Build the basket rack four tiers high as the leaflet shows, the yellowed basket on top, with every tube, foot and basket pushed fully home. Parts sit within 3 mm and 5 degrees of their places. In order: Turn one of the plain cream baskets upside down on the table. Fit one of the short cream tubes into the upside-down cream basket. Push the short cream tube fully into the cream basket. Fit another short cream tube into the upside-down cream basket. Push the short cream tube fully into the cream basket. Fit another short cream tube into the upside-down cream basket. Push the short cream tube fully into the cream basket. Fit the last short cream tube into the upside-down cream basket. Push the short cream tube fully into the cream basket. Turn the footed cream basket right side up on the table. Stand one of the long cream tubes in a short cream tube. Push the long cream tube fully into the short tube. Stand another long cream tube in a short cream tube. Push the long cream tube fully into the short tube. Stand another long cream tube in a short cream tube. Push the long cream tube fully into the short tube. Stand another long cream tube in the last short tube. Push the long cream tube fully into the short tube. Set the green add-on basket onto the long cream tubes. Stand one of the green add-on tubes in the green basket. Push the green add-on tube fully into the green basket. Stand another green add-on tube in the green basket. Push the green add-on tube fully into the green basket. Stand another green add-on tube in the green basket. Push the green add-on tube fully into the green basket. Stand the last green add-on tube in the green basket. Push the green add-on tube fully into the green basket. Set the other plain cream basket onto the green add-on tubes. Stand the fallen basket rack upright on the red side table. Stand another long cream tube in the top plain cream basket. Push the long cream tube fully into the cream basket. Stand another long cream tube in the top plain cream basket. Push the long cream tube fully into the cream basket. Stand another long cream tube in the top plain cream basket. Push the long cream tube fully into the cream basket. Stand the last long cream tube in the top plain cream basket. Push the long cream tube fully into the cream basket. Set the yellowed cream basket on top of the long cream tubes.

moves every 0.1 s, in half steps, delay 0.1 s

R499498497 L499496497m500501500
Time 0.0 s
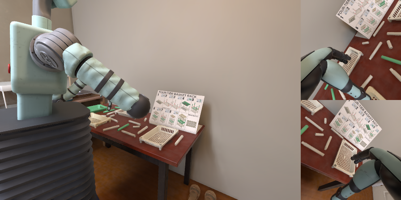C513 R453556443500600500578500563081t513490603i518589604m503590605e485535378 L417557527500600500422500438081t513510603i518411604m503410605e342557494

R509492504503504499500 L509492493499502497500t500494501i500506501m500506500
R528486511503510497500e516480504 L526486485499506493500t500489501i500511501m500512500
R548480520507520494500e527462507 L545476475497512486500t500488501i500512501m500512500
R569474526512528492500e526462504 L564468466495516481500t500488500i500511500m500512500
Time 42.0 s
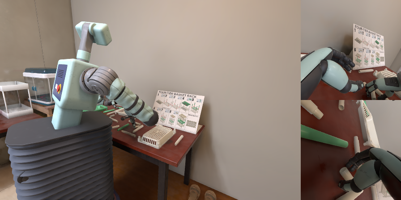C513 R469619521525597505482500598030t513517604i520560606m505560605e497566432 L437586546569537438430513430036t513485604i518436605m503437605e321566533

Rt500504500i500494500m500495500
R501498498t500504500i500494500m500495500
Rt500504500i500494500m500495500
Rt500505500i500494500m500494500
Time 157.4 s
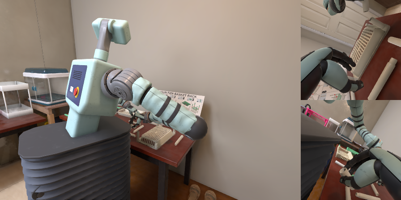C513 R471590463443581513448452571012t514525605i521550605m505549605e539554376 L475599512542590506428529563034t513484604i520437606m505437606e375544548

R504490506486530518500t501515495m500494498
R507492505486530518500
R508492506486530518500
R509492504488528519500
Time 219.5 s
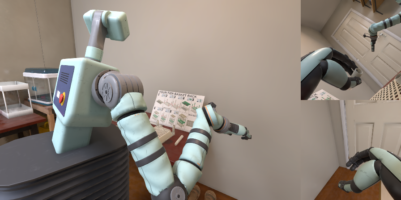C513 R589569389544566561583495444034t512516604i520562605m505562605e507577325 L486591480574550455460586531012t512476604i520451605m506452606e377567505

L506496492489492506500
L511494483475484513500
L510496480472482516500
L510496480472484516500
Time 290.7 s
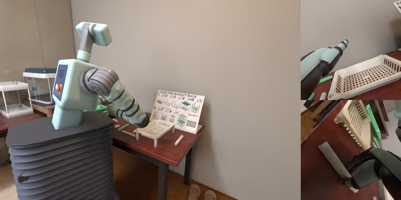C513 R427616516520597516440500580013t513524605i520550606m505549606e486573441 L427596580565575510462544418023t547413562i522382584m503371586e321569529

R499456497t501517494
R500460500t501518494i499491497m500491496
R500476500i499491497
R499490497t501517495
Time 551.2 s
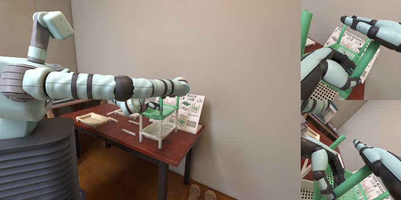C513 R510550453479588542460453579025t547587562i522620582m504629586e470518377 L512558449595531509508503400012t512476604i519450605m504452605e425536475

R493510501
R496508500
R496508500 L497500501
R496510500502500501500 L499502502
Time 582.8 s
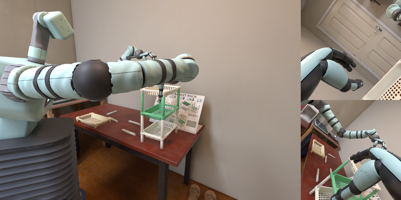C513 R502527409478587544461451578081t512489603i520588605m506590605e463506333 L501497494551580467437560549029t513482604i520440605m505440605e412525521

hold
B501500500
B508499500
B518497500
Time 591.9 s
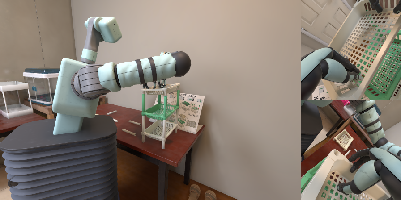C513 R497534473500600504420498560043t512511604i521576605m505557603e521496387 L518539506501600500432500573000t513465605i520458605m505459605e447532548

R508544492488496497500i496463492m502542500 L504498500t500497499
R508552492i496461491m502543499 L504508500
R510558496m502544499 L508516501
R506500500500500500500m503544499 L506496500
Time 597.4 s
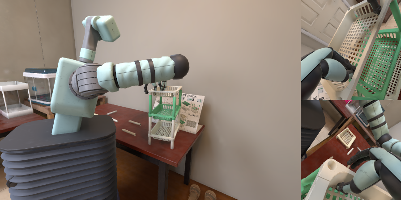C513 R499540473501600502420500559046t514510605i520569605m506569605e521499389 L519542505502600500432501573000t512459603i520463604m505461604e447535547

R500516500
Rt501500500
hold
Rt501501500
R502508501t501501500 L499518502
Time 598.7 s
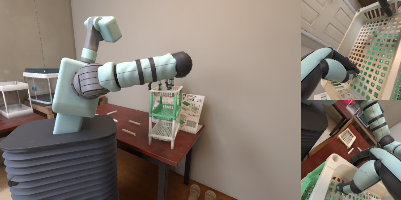C513 R507537467500600500419500559046t513510605i520569605m506569605e521497384 L532538498500600500432500574000t513459603i520459605m505459604e457529540

R545518471496500498500 L512514492
R523516481496500498500 L502518501t502484491i497507497m499509495
R505516493 L501522503t500494497i500503499m500505498
R500520500 L502524501t498502500i501499501m499501501
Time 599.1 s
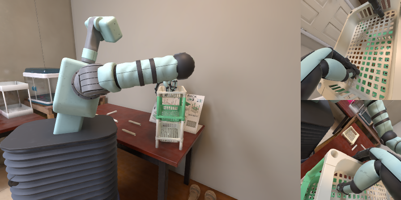C513 R515540462502600498419502558045t512511605i520569605m506569605e522498380 L536541496500600500432500574000t514456602i521461604m506459604e460530536

R506526502t501499500 L504532500t497506501i500497501m498499501
R510530502 L507538503e502528490
R510532502 L510542506t500494497i500499500m500502499
R508530501t502500500 L510544506t502482491i498505498m499508496
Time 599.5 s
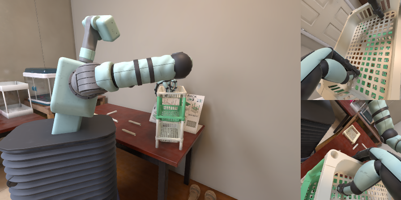C513 R515541462503600497419504558046t511510604i520569605m506569605e522499381 L536541495502600499432502574000t512460602i520463604m504461603e461531535

R508532501 L510548508t503476487i497508496m499510494
R510534502t503501501 L513548510
R512534503 L514550512t502477487i497510495
R515534506t504503502 L511550515i499511494
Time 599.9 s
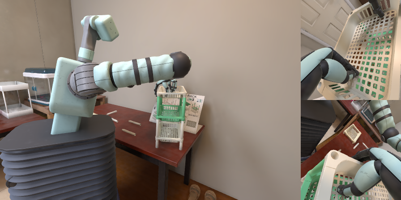C513 R515542462505600497419506558048t510508603i520569605m506569605e522499382 L536541496502600499432502574000t512459602i516462604m506460604e461532534

R518534509t505503502 L504550517t505476487i499511494m498512493
R512534514t505503502 L498548510
R502534512 L497548503i498510495
R497534503 L502548496
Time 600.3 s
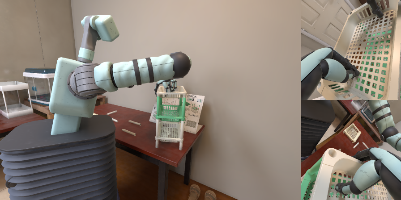C513 R515542463505600496419506559048t515508604i520569605m506569605e522499383 L535541496503600500432502574000t512457602i518464603m504459603e460532535

R497534492t500505501 L508548490i497508496
R504534484t500509501 L516548492
R512504503499500502500t502512501 L511506500499500502500
Rt505513501 Lt503484492i498503498m500509496
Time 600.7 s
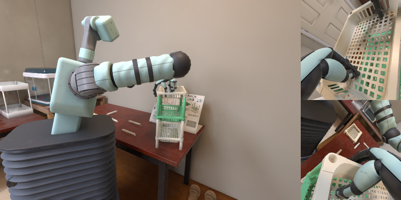C513 R513542462507600495419508558052t510504605i520569605m506569605e522498382 L535541495502600500432502573000t512457602i519465603m504459603e461532534

Rt504511500 Lt502488495i498502499m500507497
Rt501509499 Lt502491496i499501499m500505498
Rt500507499 Lt503482490i497506497m500509495
Rt499507499 Lt502485492i498505497m500508496
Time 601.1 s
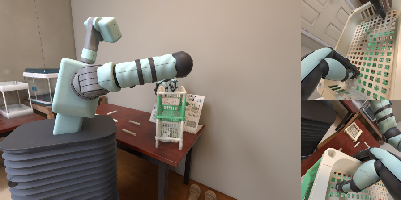C513 R515541463507600495419508559045t515511605i520569605m506569605e521497383 L536541495502600499432502573000t513456602i519463603m504461603e461531535

R494502498506500507500t499506499 L498502499t503483491i497506497m500509495
R494492493512500514500 L493494501501500503500
R494490493511500515500t499504499 L491492501502500505500t503484491
R493502495t499497500 L494500500t504487492i499508496m500508495
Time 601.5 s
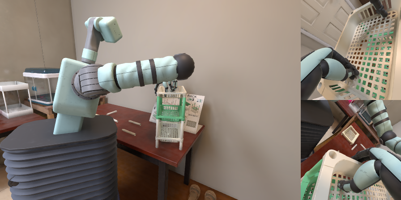C513 R515540463501600500419501559040t514516604i520569605m506569605e522499380 L536541496501600500432500573000t511453601i517461604m504461604e461531536

R496514498t499494500 L498512499i499509496
R500516500 L502520501t504486492m500509495
R504520502t499494501 L504524502m499508495
R506524502t499494501 L504532502t502488494i498504498m500504498
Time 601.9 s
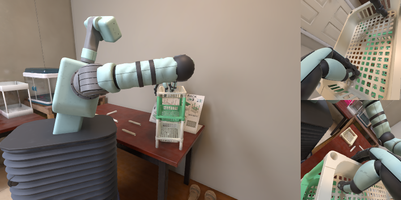C513 R514541462499600501419499559042t513514604i520569605m506569605e522500379 L535541496500600500432500573000t513454601i519465603m504465601e461531535

R508526501t499493501 L505538504t502492496i499501499m500501500
R508530501t499493501 L508542508t503486492i498504498m500503498
R510532502t500492501 L510546508t504482489i497506497m500505497
R510534502t500492501 L510548508
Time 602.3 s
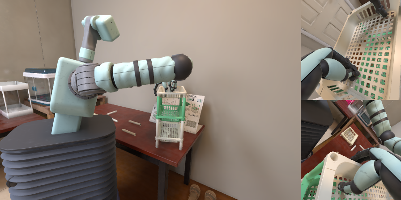C513 R514541462500600501419500559043t512513604i520569605m506569605e522500380 L535542495501600500432501574000t513453600i518466602m504466600e461531534

R513534505t501491501 L511550511t503484490i498505498
R516534509t501490501 L513548516
R514534512 L511548520
R508534512 L506548522t504485491i499505497
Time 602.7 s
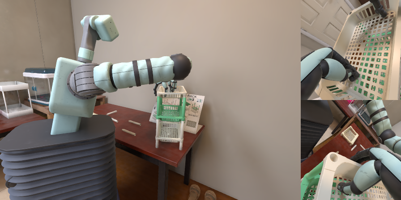C513 R514541463501600500419501559044t512512604i520569605m506569605e522500381 L535542495501600499432501574000t511451599i517467601m504467600e461532534

R501532507t500491501 L501548518
R499532497 L499548508
R504532491t500494502 L500546500i499504498
R511532485 L505546493i499503499
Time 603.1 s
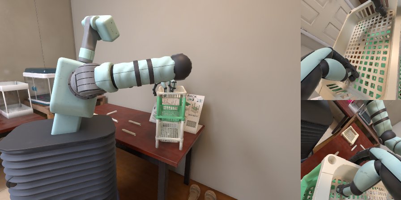C513 R512541463502600500419502559049t511507604i520569605m506569605e522500381 L534542496501600500432501573000t512450598i517468600m504467600e460532535

R519532484 L513546490
R526534489t504495501 L518546492
R530534495t505494500 L522546498
R531536504t505492500 L526546506
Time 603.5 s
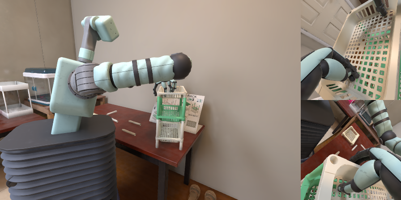C513 R513541462502600500419502559044t510512605i520569605m506569605e522500379 L535542495502600499432501573000t512449598i517469600m504467600e461532534

R525536513t505490500 L523546512
R517536516t504489500 L517546518
R509536515t502489500 L509546521
R501534509t501489500 L501546518
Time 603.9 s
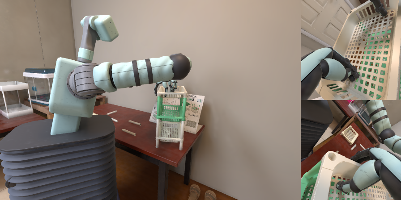C513 R514541464501600500419501559044t515512605i520569605m506569605e522500382 L536542496501600499432501574000t513449598i517469600m504467600e462532534

R497534501t500490500 L497546512t503488493i499502500
R499534493t500492500 L496546505
R503534488 L498546499
R512532488t502494501 L506546496i500501500
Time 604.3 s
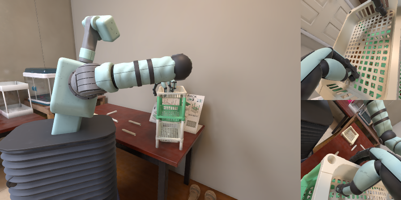C513 R512541463502600500419502559048t512508604i520569605m506569605e522500381 L535542496501600500432501573000t512449598i517469600m504467600e460532536

R518532492 L512546498
R520532499t504494501 L513544505
R518532503 L514544508i499503499
Rt505494501
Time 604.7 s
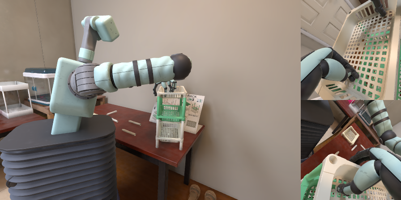C513 R513541463502600500419502559047t511509604i520569605m506569605e522500381 L535542496501600499432501573000t511449598i516469600m504467600e461532535

R515534500
Li500502500
Li500501500
R512528498 L507534505
R508520497 L503518503501500503500i499502498
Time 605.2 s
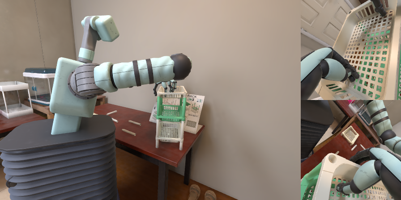C513 R513541463502600500419501559046t512510605i520569605m506569605e522500381 L535542496501600500432501574000t512449598i516469600m504468600e461532535

R506504496 L500496500i499503499
R504480495 L500472500
R500452496 L499446497i499504498e509470495
R492430494t498501499 L492426494t501505503i500499501m501495504e512458492
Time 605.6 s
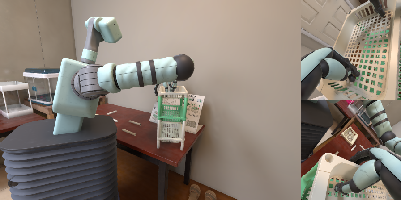C513 R515540463499600500419499559050t515506605i520569605m506569605e522499380 L536540496499600500432500574000t513448598i519465603m504468600e461529536

R491440496t497505499 L489438495t502494497i498504497m500500501e510464491
R494474500 L494472500t502495497i499505497
R499498502t499503500 Lt501500500i499503498m500497501
Lt502496498i499503499m500499500
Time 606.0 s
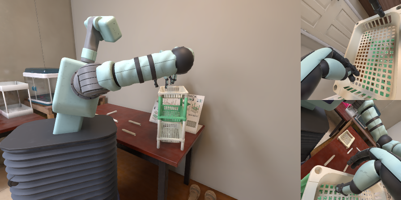C513 R513528462499600501419498559048t513508605i520569605m506569605e521493380 L535528495500600500432500574000t513449599i518464603m504468600e462522535

Lt501499500i500502499m500498501
Lt501503503i501500499m500496502
Lt500511506i502497500m500492504
R496504498 L496504500t499512506i502495500m500492503
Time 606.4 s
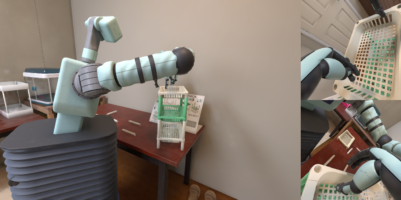C513 R514528462498600501419498559046t513510605i520569605m506569605e521494380 L535528496500600500432500574000t513449599i519464603m504466601e462522535

R496504498 L496506500
Lt498514504i502496500m500493502
Lt498512504i501497501
Lt497511503i501498501m499495502
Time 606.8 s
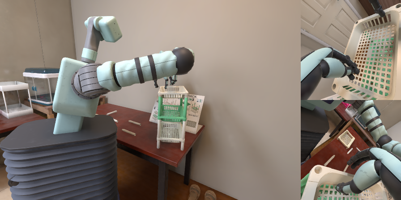C513 R514529462498600501419498559046t513510605i520569605m506569605e521494380 L535529496500600500432500574000t513451601i521461602m504463601e462523536

Lt497509502
Lt497509503
Ri500499500 Lt497508503i501499501m500496503
R490498504t500505500i500495500m500495500 L490496504
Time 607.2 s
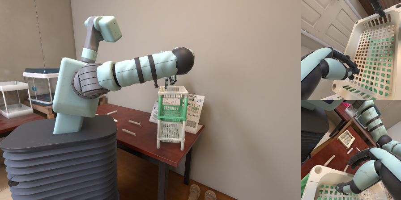C513 R514529462498600501419498559046t513510605i520569605m506569605e521494380 L535529496500600500432500574000t513452601i521461602m504462601e462523536

R473494513 L475492513i501499501
R454490527i500495500m500495500 L456486527m500496502
R437486537t499504500i500495500m500495500 L439480538i501499500
R437494537t499505500i500495500m500495500 L439488538
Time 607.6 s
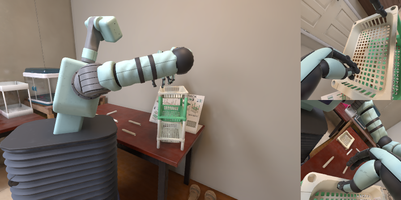C513 R508528465498600501419498559037t513514605i520564605m506564605e520493382 L530528499500600500432500574000t513453601i521461603m504462601e458522540

R448508531i500495500m500495500 L450504531
R469528517t500505500i500495500m500495500 L469524517
R488544504t500505500i500495500m500495500 L490542504i502499501
R496544498t500506500i500495500m500495500 L498544499
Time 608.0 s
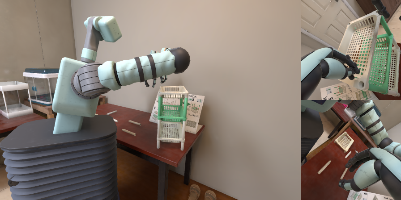C513 R498530472499600501419499559026t512519605i520558605m506558605e520494388 L519529506501600500432500573000t513453601i521461602m504462601e449524548

R499532497t500506500i500495500m500495500 L499532497
R499516497t500505500i500495500m500495500 L496518498t496507503
Rt500506500i500495500m500495500 Lt498496498i500503499m499501500
Rt500506500i500495500m500495500 Lt500487492i498507497m499506497
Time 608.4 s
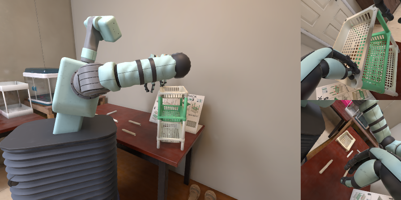C513 R497537472498600501419498559014t513525605i520551605m506552605e521498388 L518534506501600500432501573000t513453602i521461602m504462601e447528548

Rt500506500i500494500m500495500 Lt500495497i499504499m500502500
Rt500506500i500494500m500495500 Lt502485490i497507497m499506497
Rt500506500i500495500m500495500 Lt501486490
Rt500506498i499497499m499497499 Li498507497
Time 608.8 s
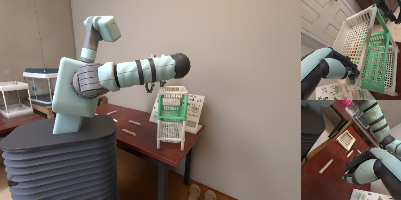C513 R497538472498600501419498559001t513532605i520545606m506546605e521498388 L518534506500600500432501574000t513450600i519464601m504465600e447528548

Rt501516494i498492497m499493497 Li500508497m499503499
Rt502522490i497489495m499489494 L504514502
Rt502515494i498492497m499492496 Lt505483489m500502500
Rt501505498i499497499m501497499 Lt504484491i499506498m500501500
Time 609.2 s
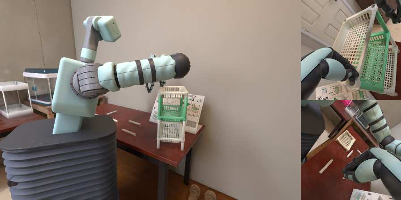C513 R497537472498600501419498559000t512539604i520542605m504541605e521498388 L518534506501600500432501574000t512453600i517466601m504468599e447529548

R504496500t501499501i499498500m502501501 Lt504485491
Li499505498
Rm501501500 Lt503490495i500502499m500500501
Rt499500500i500499500m500501501
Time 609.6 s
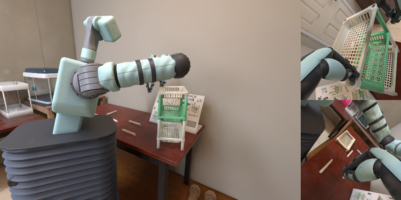C513 R498537472498600501419498559000t513538604i520543606m505540605e521498388 L518534506500600500432500574000t512452600i517467602m504468599e448528548

hold
Rt499500499 Lt500509504i502492503m501492504
Rt499499499m500501500 Lt500512505i502492504m501491505
Rt499500499 Lt502494497i499500501m500499500
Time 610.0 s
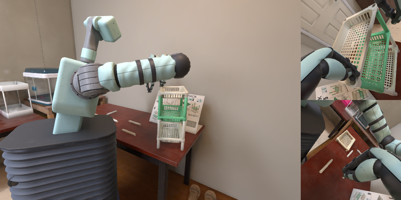C513 R498537472498600501419498559000t513538604i521543606m505541605e521498388 L518534506500600500432500574000t513453601i518466602m504466601e448528548

Rt499502499i499498499m500500499 Lt502491495i499501500m500501500
Ri499497499 Lt502496498i500498501m500497502
Rt500502499 Lt502495498i500499501m500497502
R503500499 L503522499t503491496i500501500m500499501
R503506499499500497500 L504538500t503490495
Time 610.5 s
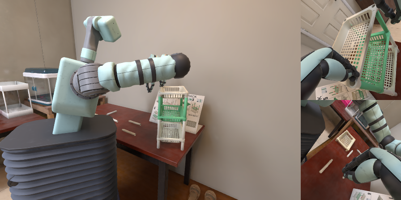C513 R498537472498600501419498559000t513538603i521543606m505541604e521498388 L518534506500600500432500574000t511454601i517466602m504467600e448528548

R505512498 L504550500t503494498i500499501m500497502e499542491
R506514500 L506558500t502498500i501496502m501495503e498544490
R506500502 L507504503499500502500t503497498i501497501m501496502
R504492502m500500501 L506502502t503499500i501496502m501495503
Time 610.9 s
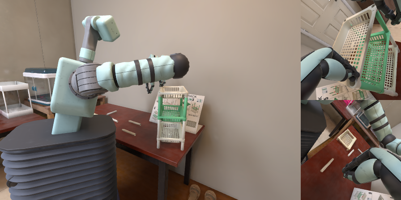C513 R498539472500600501419499559000t513538603i521543606m505541604e521499388 L518534505501600500432501574000t511454601i517467602m504468600e448530547

Lt502497499
Lt503491496i500501500m500499501
Ri500498499m499501500 Lt502497499i500499501m500496503
Lt502499500i501498501m501495503
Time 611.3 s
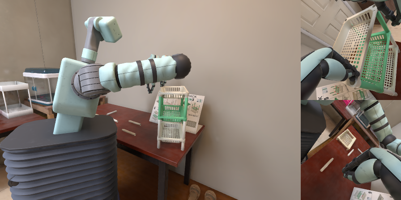C513 R498539472500600500419499559000t513538603i521543606m505540605e521498388 L519534506501600500432501574000t512454601i518465603m504467600e448529548

L500518496t502501500
R499500497 L500536496502500501500t502500500
R499504497498500499500 L499546497t502502501i501497501m501494504
R503512499 L501554498t502497499i500499500m501496503
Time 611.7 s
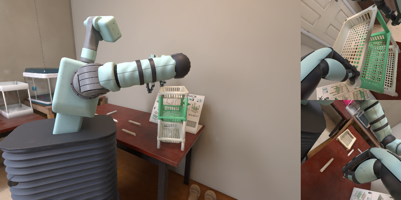C513 R498538472500600501419499559000t513538603i522543605m504541605e521498388 L519534506502600500432502573000t512455601i518465603m504467600e448529548

R506502502m501500500 L506502502500500500500
L508502501t502494498i500500499m500497502
L505506498t502495498i500501499
Lt502498499i500499500m501495503
